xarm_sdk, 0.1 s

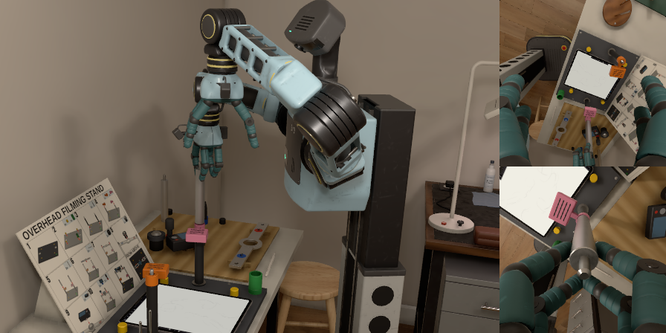R 321 -101 331, 0 0 -100, 29 -96 0, 17, tips 19 -16 130, 19 18 131, -19 5 127, -19 -5 127. L 312 236 512, 0 0 -100, 100 0 0, 112, tips 19 66 131, 19 -66 131, -19 -66 131, -19 66 131. Base. Camera 400 1413 820, -12 -95 -29, -99 11 4
right.set_servo_cartesian([321.5, -101.1, 331.4, 179.9, 0.1, 16.7])
right.set_gripper_position(133)
right.move_thumb(19.0, -15.6, 130.2)
right.move_index(18.6, 18.0, 130.8)
right.move_middle(-18.6, 4.9, 126.9)
right.move_ring(-18.6, -5.0, 126.8)
left.set_servo_cartesian([312.2, 235.5, 512.5, -179.9, 0.2, 90.0])
left.set_gripper_position(850)
left.move_thumb(18.6, 66.1, 131.0)
left.move_index(18.6, -66.1, 131.0)
left.move_middle(-18.6, -66.1, 131.0)
left.move_ring(-18.6, 66.1, 131.0)
base.move(0.0, 0.0, 0.0)

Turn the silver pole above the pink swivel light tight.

right.set_servo_cartesian([320.8, -90.2, 332.0, 179.9, 0.2, -17.8])
right.set_gripper_position(20)
right.move_thumb(19.0, 12.3, 115.2)
right.move_index(18.6, -22.9, 102.8)
right.move_middle(-18.6, -22.9, 105.9)
right.move_ring(-18.6, 23.0, 105.8)
left.set_servo_cartesian([312.2, 235.6, 512.3, -179.9, 0.2, 90.0])
